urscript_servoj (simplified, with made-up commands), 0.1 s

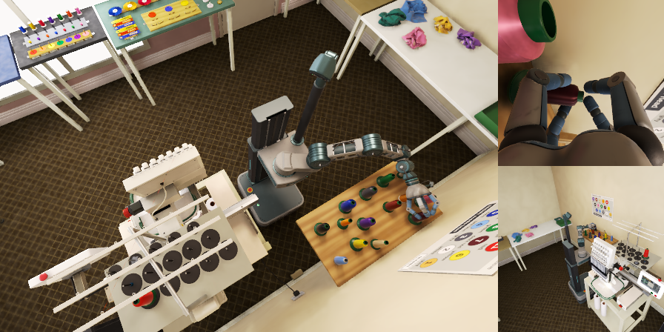R joints -61 -1 52 72 72 -4 77, 671 448 123, 97 -20 -11, -6 -71 70, 37, tips 0 -36 157, 20 0 151, 0 20 151, -38 0 157. Torso joints 590. Base. Camera 455 -472 1338, -33 18 -93, 46 89 1
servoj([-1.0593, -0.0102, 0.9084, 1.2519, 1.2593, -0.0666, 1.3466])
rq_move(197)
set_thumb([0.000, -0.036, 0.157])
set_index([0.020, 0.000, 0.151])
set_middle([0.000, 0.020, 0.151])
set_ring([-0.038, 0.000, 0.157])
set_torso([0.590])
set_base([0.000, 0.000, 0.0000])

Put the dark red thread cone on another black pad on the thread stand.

servoj([-1.0572, -0.0162, 0.8633, 1.2192, 1.2681, -0.0489, 1.2765])
rq_move(221)
set_thumb([0.000, -0.024, 0.153])
set_ring([-0.018, 0.000, 0.151])
set_base([0.000, 0.000, -0.0004])
